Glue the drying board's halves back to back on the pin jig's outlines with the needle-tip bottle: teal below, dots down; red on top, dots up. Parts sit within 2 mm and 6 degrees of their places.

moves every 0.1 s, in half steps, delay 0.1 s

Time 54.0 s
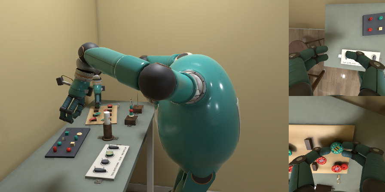C518 R427642648500600500487500599025t500477630i512520630m488518631e500576661 L435587461468594491516515598039t500529630i512472631m488472631e504543412

Ri500497499m500499500
hold
Rt500502500
hold
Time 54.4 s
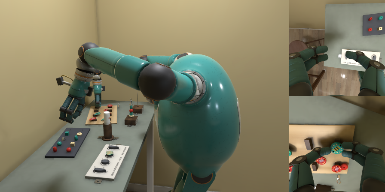C518 R427642648500600500487500599023t500478629i512519630m488518630e500576661 L435587461468594491516514598039t500529630i512472631m488472631e504543412

R500496500t500503499 L498498504t500499500i500501500m500501500
R500486500i500497499 L499496511505504498500
R499470497498502499500 L499492520511508497500
R500450491494506499500m500498499 L500488531516512495500i500501500m500501500
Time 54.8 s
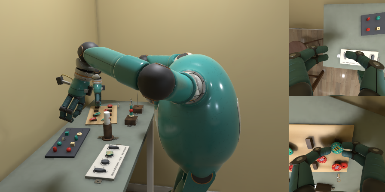C518 R427639648500600500488500599023t500478629i512519630m488518631e500574661 L435586463469595496519511598038t500528629i512473631m488473631e504543412

R503436477485512499500 L498482546523518494500
R507430456471520499500 L496478559529524492500
R507426438462528499500 L495476570534528491500
R509426430458532498500t500504499i500496499 L494474576537530490500e472504510
